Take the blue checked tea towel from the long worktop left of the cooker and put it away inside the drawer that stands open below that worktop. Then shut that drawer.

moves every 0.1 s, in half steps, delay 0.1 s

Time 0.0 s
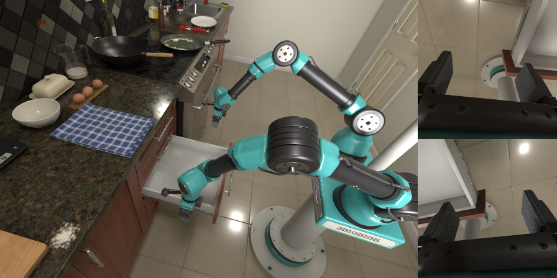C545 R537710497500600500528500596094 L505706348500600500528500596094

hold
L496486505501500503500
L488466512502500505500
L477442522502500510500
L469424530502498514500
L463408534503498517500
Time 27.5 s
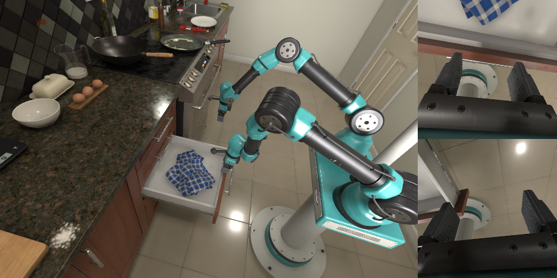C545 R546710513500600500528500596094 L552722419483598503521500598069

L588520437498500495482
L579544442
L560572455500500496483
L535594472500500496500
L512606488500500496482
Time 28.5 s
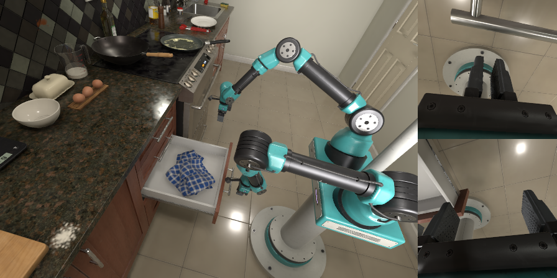C545 R546710513500600500528500596094 L575757401490599502521500598015

hold
L500500500
hold
L493500501
L475500506
L461500509
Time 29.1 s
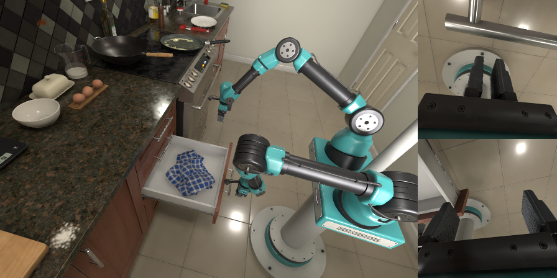C545 R546710513500600500528500596094 L574759401490599502521500598015

L456500509
L451500511
L443500514501500507500
L426502517502500514500
L417502519503500517500
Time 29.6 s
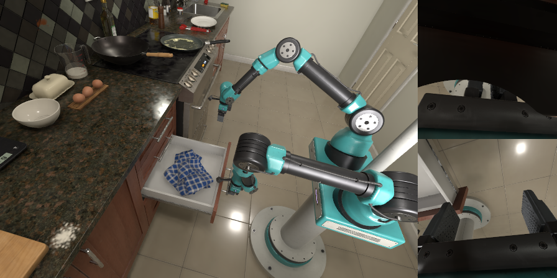C545 R546710513500600500528500596094 L561759404488599503522500598015

L407502521504500520500
L401504521506500520500
L401504521506500520500
L403502520504498520500
L405502521504500520500
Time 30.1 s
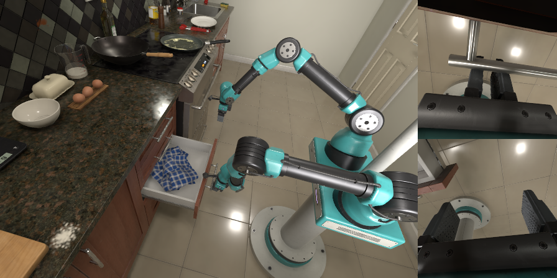C545 R546710513500600500528500596094 L537760410471595507522500598015

L403502520503500521500
L403502520504500520500
L404502522504500520500
L402502522506500520500
L405502521506500520500
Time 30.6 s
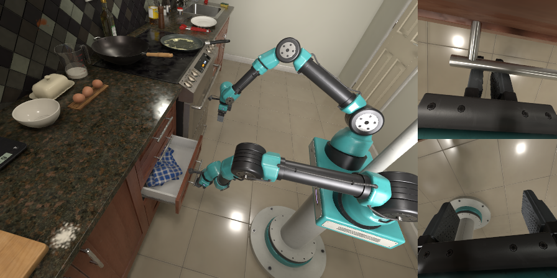C545 R546710513500600500528500596094 L511761415454588510522500598015

L406500519504500520500
L405500521504500520500
L407500521504500520500
L409500520504500520500
L420500516504500515500
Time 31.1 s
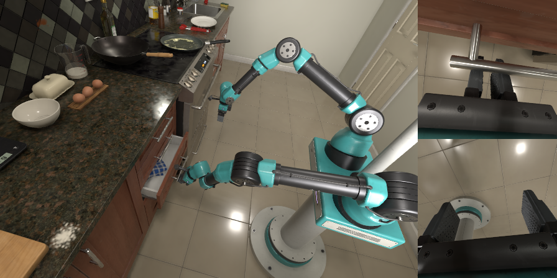C545 R546710513500600500528500596094 L485762421438578513522500598015

L434500514502500510500
L449500512
L465498510
L473498507
L475498506
